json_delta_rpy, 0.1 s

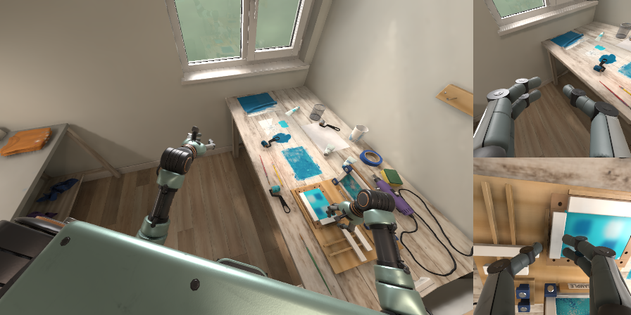R 436 -354 70, 5 2 -100, 79 61 5, 31, tips 0 -24 145, 12 24 147, -12 24 146. L 559 272 295, 87 5 -49, -3 -99 -17, 34, tips 0 26 145, 12 -25 146, -12 -25 146. Base. Head 14 52. Camera 126 18 786, 60 15 -79, 24 -97 0

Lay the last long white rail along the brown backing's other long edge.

{"right": {"position": {"x": -6.5, "y": -8.9, "z": 0.6}, "rotation": {"roll": -0.6, "pitch": 0.0, "yaw": 9.2}}}
